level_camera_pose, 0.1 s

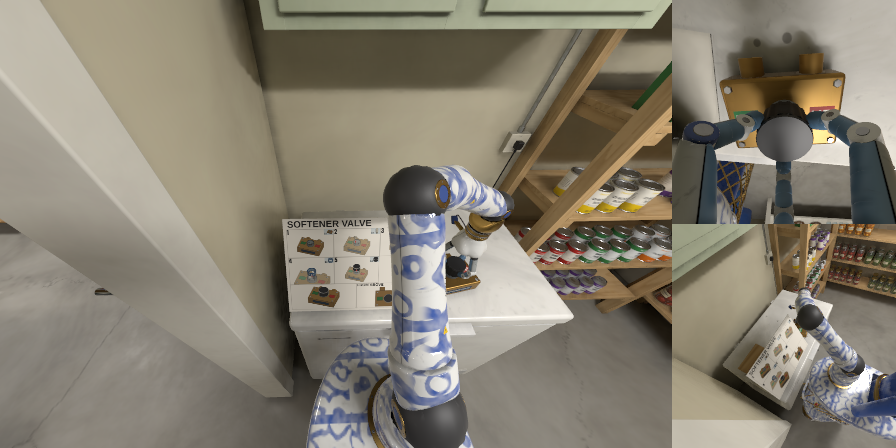R 385 607 416, 1 100 2, 93 0 -36, 52, tips 0 -32 146, 29 18 146, -31 17 146. Base. Camera 703, 0 71 70, 100 0 0
R596652354501600502593500464052t500500500i500500500m500500500 B500500500

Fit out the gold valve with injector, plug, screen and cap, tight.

R596652354501600500567500426037t500517494i477487490m525487490
